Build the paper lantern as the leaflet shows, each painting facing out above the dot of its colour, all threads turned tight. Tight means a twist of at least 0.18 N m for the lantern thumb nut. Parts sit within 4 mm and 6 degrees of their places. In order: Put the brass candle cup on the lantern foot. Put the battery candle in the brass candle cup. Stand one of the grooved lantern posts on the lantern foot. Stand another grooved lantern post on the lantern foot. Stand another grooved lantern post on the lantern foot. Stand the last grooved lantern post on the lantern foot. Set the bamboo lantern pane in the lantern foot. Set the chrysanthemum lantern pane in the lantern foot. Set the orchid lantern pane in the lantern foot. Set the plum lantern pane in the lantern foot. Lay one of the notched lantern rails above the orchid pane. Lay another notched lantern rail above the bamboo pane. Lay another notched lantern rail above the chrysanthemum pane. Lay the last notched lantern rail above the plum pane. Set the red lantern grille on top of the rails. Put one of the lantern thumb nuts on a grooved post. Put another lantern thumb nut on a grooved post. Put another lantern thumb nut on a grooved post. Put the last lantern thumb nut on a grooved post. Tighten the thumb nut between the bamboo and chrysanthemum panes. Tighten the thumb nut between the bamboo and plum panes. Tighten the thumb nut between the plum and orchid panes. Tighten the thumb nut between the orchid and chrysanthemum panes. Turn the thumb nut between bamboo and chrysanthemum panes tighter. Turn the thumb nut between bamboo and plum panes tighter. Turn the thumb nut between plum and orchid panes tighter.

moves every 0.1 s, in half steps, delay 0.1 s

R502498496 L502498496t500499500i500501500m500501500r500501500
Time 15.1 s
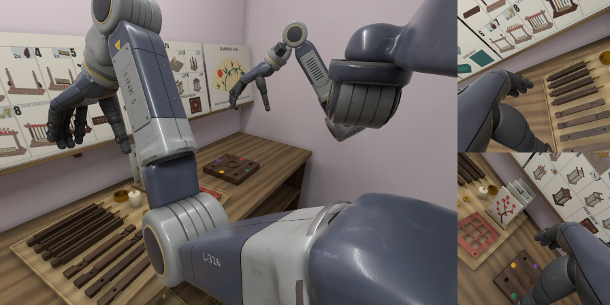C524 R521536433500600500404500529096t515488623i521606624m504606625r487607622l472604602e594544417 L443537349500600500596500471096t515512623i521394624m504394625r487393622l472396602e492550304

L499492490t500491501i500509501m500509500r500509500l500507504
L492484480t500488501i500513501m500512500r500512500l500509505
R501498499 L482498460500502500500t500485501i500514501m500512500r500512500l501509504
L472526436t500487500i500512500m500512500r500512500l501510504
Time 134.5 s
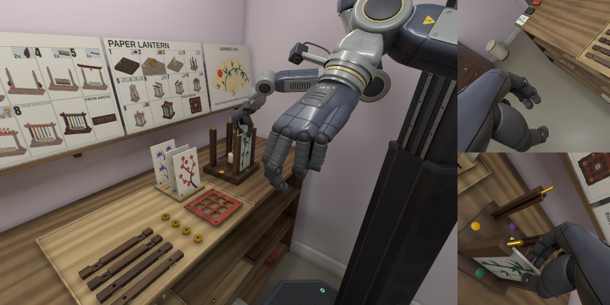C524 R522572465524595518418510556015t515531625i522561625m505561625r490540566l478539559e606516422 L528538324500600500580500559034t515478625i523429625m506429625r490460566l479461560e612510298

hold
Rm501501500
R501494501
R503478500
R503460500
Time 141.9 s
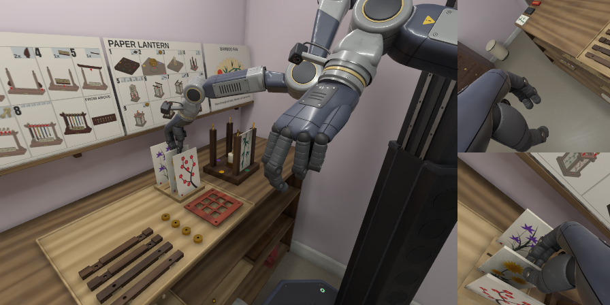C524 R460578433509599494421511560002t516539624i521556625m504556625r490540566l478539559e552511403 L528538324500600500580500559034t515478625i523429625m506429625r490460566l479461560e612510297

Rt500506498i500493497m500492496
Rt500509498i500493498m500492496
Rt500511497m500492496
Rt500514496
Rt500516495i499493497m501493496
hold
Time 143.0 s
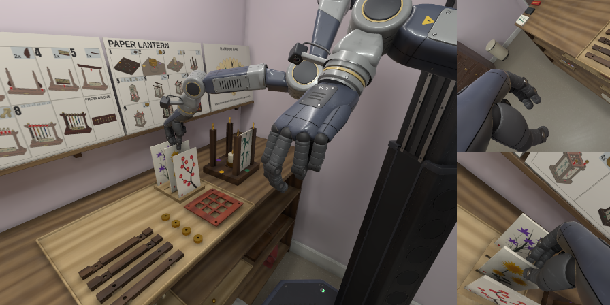C524 R460572433508599494421510561000t515540625i521554625m504553624r490540566l478539559e553511402 L527538324500600500580500559034t515478625i523429625m506429625r490460566l479461560e612510297

R532422520500530500500t498503497i500496498m501498499
R537440526501536499500t498502497i499495498m501497498
R537450529501538499500t499507496i499494497m500495497
R538454527501538499500t500511496i499494497m500494497
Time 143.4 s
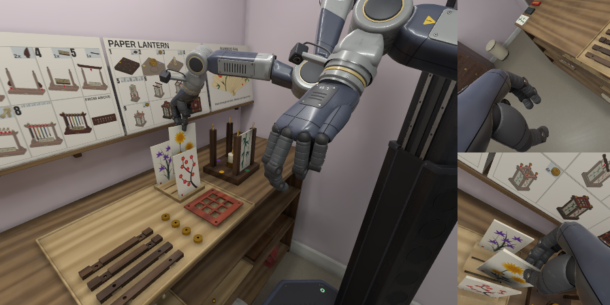C524 R466556437506600493435509576001t514537624i521553624m505553624r490540566l478539559e555511399 L528538324500600500581500559034t515478625i523429625m506429625r490460566l479461560e612511297

R538454527501538499500t500512497i500494498
R537454526501538499500
R537454526503538500500
R538454527503538500500e488484481
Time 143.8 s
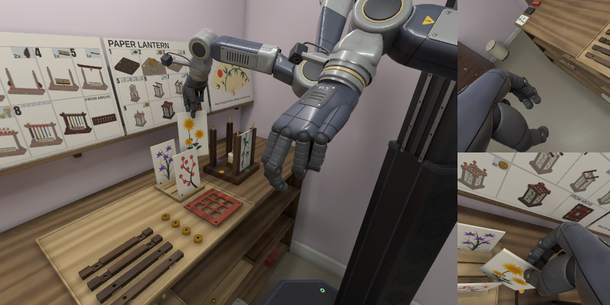C524 R473546442504600492459509591000t514538624i521552624m504552623r490540566l478539559e555509396 L528538324500600500580500559034t515478625i523429625m506429625r490460566l479461560e612511298

R538456527501538499500
R537458526500538500500
R537458526500536500500
R537460526501536499500
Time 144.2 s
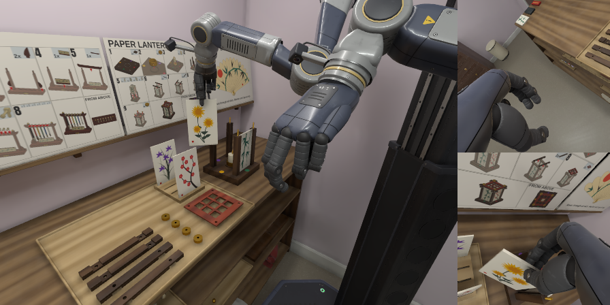C524 R481536448501600493487507599000t514538624i521552624m504552624r490540566l478539559e552506393 L528538324500600500580500559034t515478625i523429625m506429625r490460566l479461560e612510297

R537462526501538499500
R537464526503538500500
R537462526503536500500
R538462527501536499500
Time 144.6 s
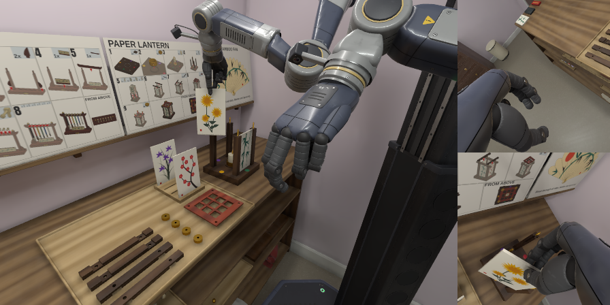C524 R489528453499600494515506599000t514538624i521552624m504552624r490540566l478539559e548503391 L528538324500600500580500559034t515478625i523429625m506429625r490460566l479461560e612510297

R537464526500538500500
R537464526501538501500e467470487
R536470524503536500500e467460479
R533480521501532499500e470460482
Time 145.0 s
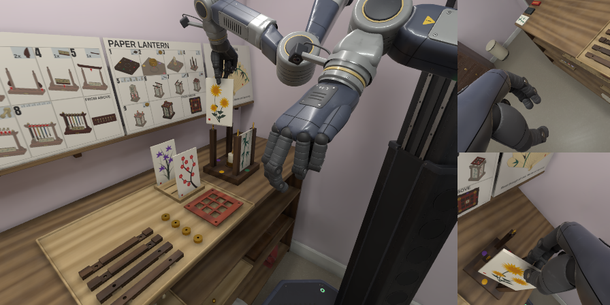C524 R497519459497600495542506590000t514538624i521552624m504552624r490540566l478539559e542498390 L528538324500600500581500559034t515478625i523429625m506429625r490460566l479461560e612511297

R522504515500520500500e484474485
R512524508500510500500e499494493
R506520503e504504499
hold
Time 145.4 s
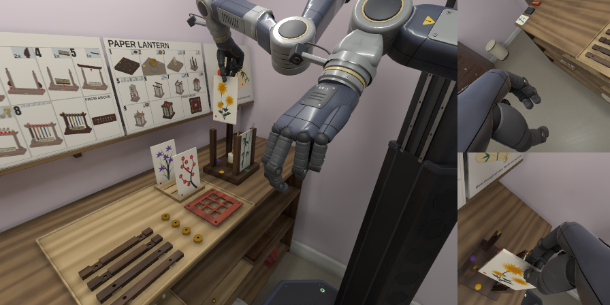C524 R501520462497600496557505582000t514538624i521552624m504552624r490540566l478539559e538493387 L528538324500600500581500559034t515478625i523429625m506429625r490460566l479461560e612511297

hold
R503500500
hold
R503506503503502500500
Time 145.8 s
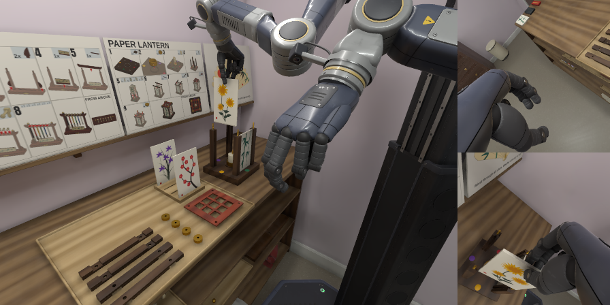C524 R502521462497600496557505582000t514538624i521552624m504552624r490540566l478539559e539493387 L528538324500600500580500559034t515478625i523429625m506429625r490460566l479461560e612511297

R504514504506504500500
R504524502
R503528500
R501528501
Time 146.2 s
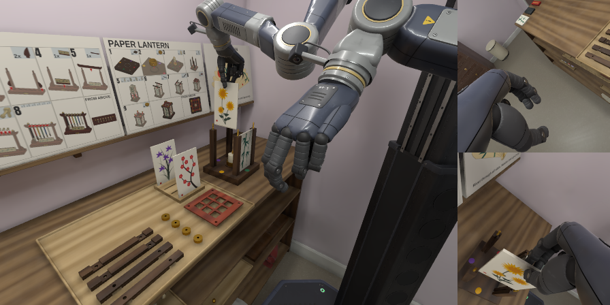C524 R502525462497600499559503581000t514538624i521552624m504552624r490540566l478539559e541495387 L528538324500600500580500559034t515478625i523429625m506429625r490460566l479461560e612511298

R501524501
R503514500
hold
hold
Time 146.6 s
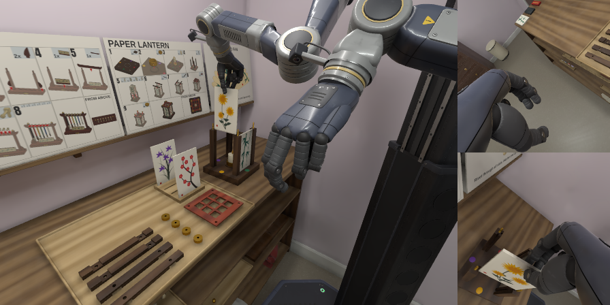C524 R502529462497600499559503581000t514538624i521552624m504552624r490540566l478539559e542497388 L528538324500600500580500559034t515478625i523429625m506429625r490460566l479461560e612511298

hold
hold
hold
R501500501503500500500
R501504501
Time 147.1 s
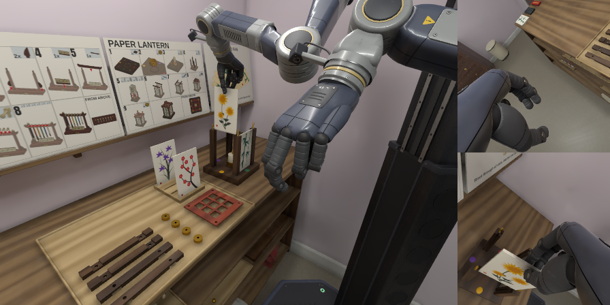C524 R502529462497600499559503581000t514538624i521552624m504552624r490540566l478539559e543497388 L528538324500600500580500559034t515478625i523429625m506429625r490460566l479461560e612511298

R503508500
R503512500
R503512500
R503508500
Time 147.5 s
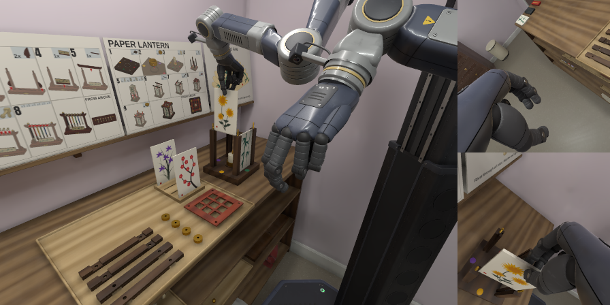C524 R502531462497600500559502581000t514538624i521552624m504552624r490540566l478539559e544498388 L528538324500600500580500559034t515478625i523429625m506429625r490460566l479461560e612511298

hold
hold
hold
R501514501
